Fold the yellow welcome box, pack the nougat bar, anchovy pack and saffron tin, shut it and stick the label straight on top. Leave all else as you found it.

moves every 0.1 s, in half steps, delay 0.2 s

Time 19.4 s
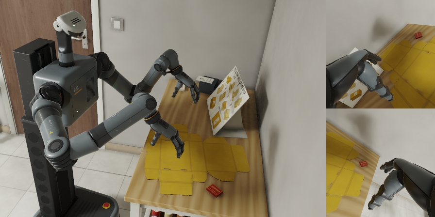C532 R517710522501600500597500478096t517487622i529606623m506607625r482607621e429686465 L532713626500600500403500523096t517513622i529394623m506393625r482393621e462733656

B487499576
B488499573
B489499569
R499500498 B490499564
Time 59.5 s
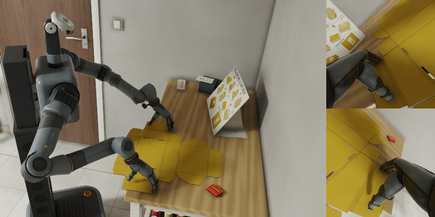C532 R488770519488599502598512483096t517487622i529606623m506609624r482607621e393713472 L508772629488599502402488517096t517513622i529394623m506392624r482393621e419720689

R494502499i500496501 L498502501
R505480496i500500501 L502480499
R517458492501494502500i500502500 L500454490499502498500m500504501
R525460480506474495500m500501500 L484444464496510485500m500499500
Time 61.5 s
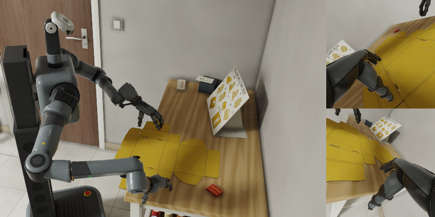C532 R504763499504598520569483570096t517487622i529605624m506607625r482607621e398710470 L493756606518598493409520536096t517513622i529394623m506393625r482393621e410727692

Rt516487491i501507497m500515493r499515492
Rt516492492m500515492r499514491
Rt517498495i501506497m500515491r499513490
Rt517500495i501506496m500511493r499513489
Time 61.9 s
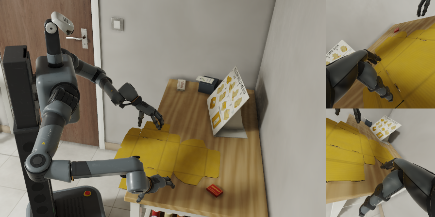C532 R504763499504598520569483570096t539469612i530614620m506628618r480626612e398710470 L493756606518598493409520536096t517513622i529394623m506393625r482393621e410727692

Rt516501494i501506496m500508495r499511490
Rt516501493i501506496m500505497r499508493
Rt516501492m500505497
Rt515502492i501506496m500504497
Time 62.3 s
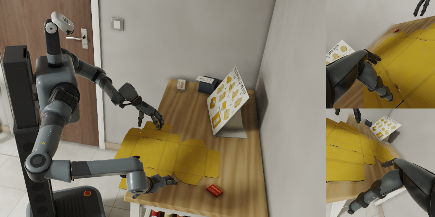C532 R504763499504598520569483570096t562469604i530618618m506643609r478644598e398710470 L493756606518598493409520536096t517513622i529394623m506393625r482393621e410727692

Rt515503492i501506496m500504497r500501499
R502502499500498500500t514503491i501506496m500504497r500501498 L496500495
R510516497506484501500t514504491i501506496 L482508474498500497500
R523532494512468499500t513504490i501506496m500503498r500502498 L464516447497500492500
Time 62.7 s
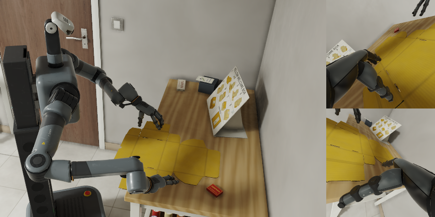C532 R504763498504598520569483570096t580472596i531621616m506648606r478645597e399710470 L493756606518598493409520536096t517513622i529394623m506393625r482393621e410727691

R534544491516456498500t513504489i501506496m500503498r500504495 L449522426497500490500e490540465
R538550493516452498500t512503487i501506496m500502498r500503496 L442524416497502490500
R537552502514452499500t511503486i501505495r500499500 L443526418495502491500
R533554507511452501500t510501484i501505495r500498502 L445528424494500489500
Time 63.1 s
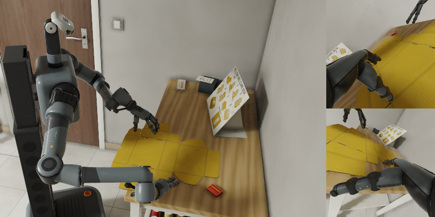C532 R510771497499595530545474585096t599482583i532629611m506653602r478647594e417717474 L483760591525596490411527536096t517513622i529394623m506393625r482393621e408735684

R529546511507462505500t509503485i501504496r500498502 L464536452
R523536513502472506500t509505486 L485546481
R512520509498484504500t508506486 L498542497
R503506508t507506486 L498536501e491502505
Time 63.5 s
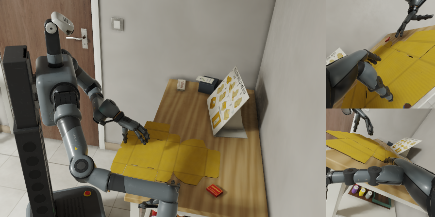C532 R516780498488593535521468592096t610484566i532633606m506652602r478645596e441721486 L475766580529595488412532536096t517513622i529394623m506393625r482393621e403742677

R500500520t506505484 L498532501
R506500536t505506485 L498530501
R510500545t505507485 L500520500
R511500550t504507486
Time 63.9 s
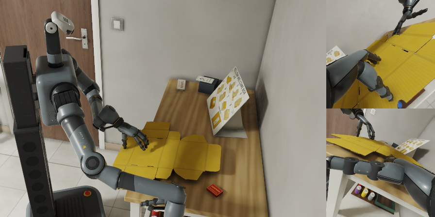C532 R517781501486593533517469594096t619493549i532634606m506653602r478644597e442722487 L475774580529595488412531536096t517513622i529394623m506393625r482393621e401743677

R510498551
R508498549502500499500
R509500547
R510500548t499495496
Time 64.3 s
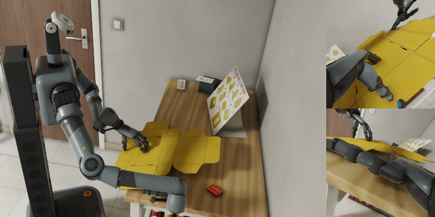C532 R519781512486593533518470594096t625506536i532634606m506653602r478644597e441724488 L475776580529595488412531536096t517513622i529394623m506393625r482393621e401743677

R510500545 L503496500504500512500
R508500539 L502494499510498525500
R505500522i500501500 L502498496514496534500
Ri500499502m500501500 L499506493515494539500
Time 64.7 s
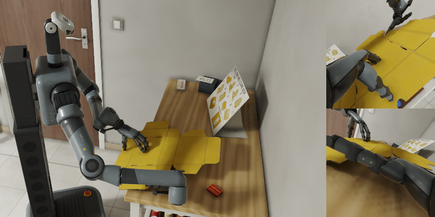C532 R521782522486593533517469594096t624501532i532634606m506652602r478644597e442727490 L475775580523597490410525536096t517513622i529394623m506392624r482393621e405742675

Rm500501499 L499516493513494536500m500502501
Ri500499501m500501499 L498524494509494531500m500504502
Ri500501499 L498528497
R503500500i501505495m500502497 L497530500504500515500m500506503
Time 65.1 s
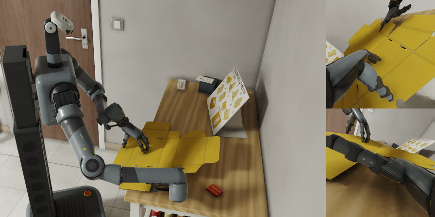C532 R521782524486593533518469593096t624501532i532633607m506652602r478644597e442727491 L475773579502600500405502532096t517513622i529394623m506389622r482393621e413741668

Rm500502496 L497530500m500507504
Ri501505495m500503495 Lm500508504
Ri501505495 Lm500509505
Ri501505495m500502498 Lm500509505
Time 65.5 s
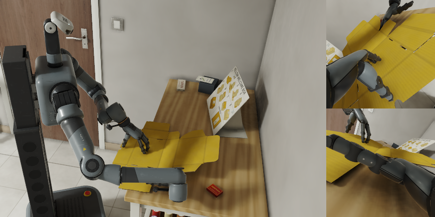C532 R521782524486593533518469593096t624501532i532636604m506653600r478644597e442727491 L475773579502600500405502531096t517513622i529394623m506389623r482393621e413741668

Ri501505495m500500501 Lm500510505
Ri501504495m500496505 Lm500510504
Rm500495506 Lm500511504
R498484501498502494500m500495506e480490478
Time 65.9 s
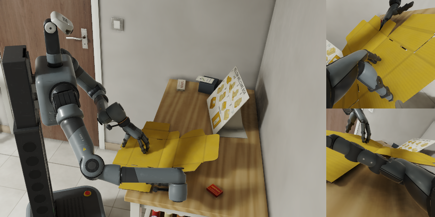C532 R521782524486593533518469594096t624501532i533639601m506653601r478644597e442727490 L475773579502600500405502531096t517513622i529394623m506390624r482393621e413741668

R492462506492504486500m500496505 Lm500511503e509496498
R482448506486506483500m500500501 Lm500511503
R475446507485504484500m500503497 Lm500511503
R468452508484502487500m500504495
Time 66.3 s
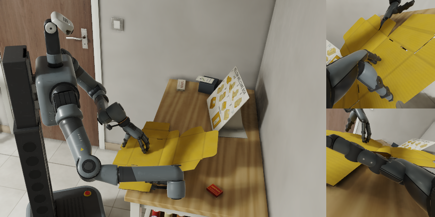C532 R519776524494596527519474595096t624501532i533639601m506649607r478644597e434724483 L475772579503600500405503531096t517513622i529394623m506392624r482393621e414740668

R461460508486502488500m500504495
R452472510491500492500m500505494 Lm500512503
R447484511
R447498511
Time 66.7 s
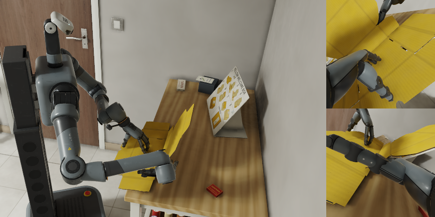C532 R510768526503598517519483597096t624501532i533639600m506652603r478644597e421718476 L475773579502600500405502531096t517513622i529394623m506392624r482393621e414740668

R448512508i500502498
R453522509503498500500
R461532508506498501500 Lm500510504
R469536506507496499500
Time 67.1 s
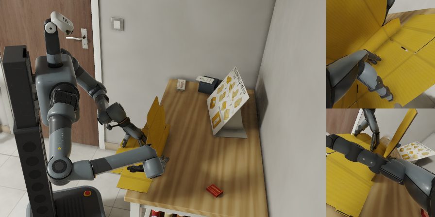C532 R501768527503598518519482596096t624501532i533642598m506655599r478644597e411718474 L475773579502600500405502531096t517513622i529394623m506394624r482393621e414740668

R479534506504496499500 Lm500509504
R488526504i500499501 Lm500508503
R497514500500498500500
R512494499496498501500 Lm500507502
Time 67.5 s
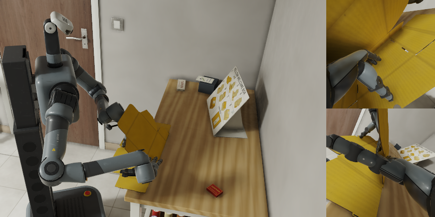C532 R495774529504597523519477595096t624501532i534645595m506655599r478644597e407721475 L475773579502600500405502531096t517513622i529394623m506395625r482393621e414740668

R529472495488496501500
R548464490488498501500i500499502 Lm500506502
R561472487i500500499
R570490488497498502500i500501498
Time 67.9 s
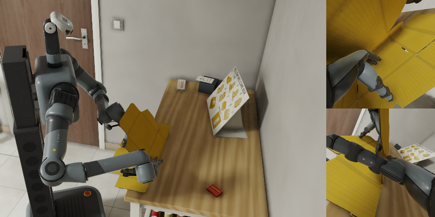C532 R500769528503598519518481596096t624501532i533643596m506655599r478644597e412719474 L475773579502600500405502531096t517513622i529394623m506394625r482393621e414740668

R571508487500498503500i500502497 Lm500506503
R558522470506500501500e549508517
R539528449510500497500e526510513 Lm500505503
R516522426509500495500 L498516504
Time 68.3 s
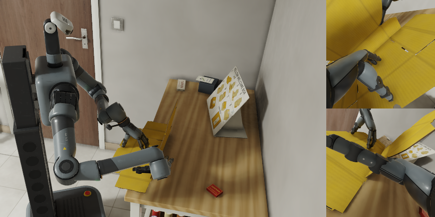C532 R514769524502598520518480596096t624501532i533642597m506655599r478644597e425720478 L475773579502600500405502531096t517513622i529394623m506394625r482393621e414740668

R497510408 L498492504
R482496402498504501500 L500472503m500505502
R473484404494506502500 L500456500m500504500
R460460427490512503500 L497464500m500497498
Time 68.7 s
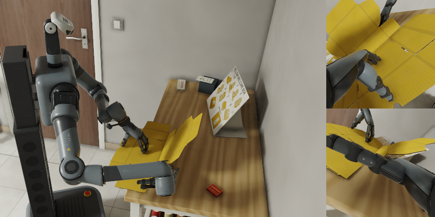C532 R514771505504597524519476595096t624501532i533643597m506655599r478644597e424719477 L475770579497600501405497531096t517513622i529394623m506398627r482393621e415739668

R449438451482520504500 Lm500495498
R449436471481520505500 Lm500495498
R461450483484516505500e443456479 L501500502
R477470490490510503500
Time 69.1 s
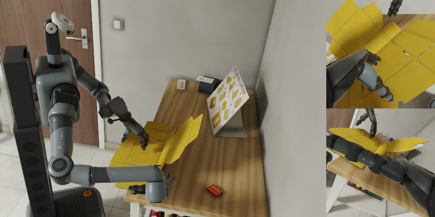C532 R504760493504599513530487594096t624501532i533643597m506655599r478644597e411711471 L474765579495600501405495532096t517513622i529394623m506394625r482393621e417738667

hold
hold
hold
hold
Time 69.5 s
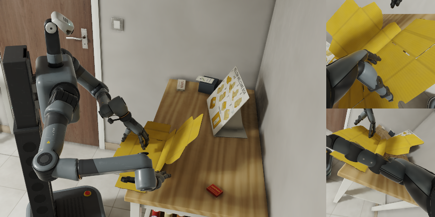C532 R501757492503600508535491593096t624501532i533643597m506655599r478644597e406707469 L475765579495600501405495531096t517513622i529394623m506393625r482393621e417738667

B498500495
B493500482
L499500498 B486500465
R493498495500502500500 B481501449
